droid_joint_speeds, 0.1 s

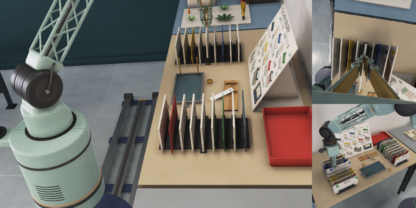R joints 40 42 81 0 56 -40, 707 -572 156, 0 0 -100, 0 -100 0, 5. Torso joints 12. Camera -1107 -678 942, 81 19 -56, 13 -98 -13

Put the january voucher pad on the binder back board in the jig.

[0.08, -0.26, 0.02, 0.00, 0.25, -0.03, 1.00, 0.000]
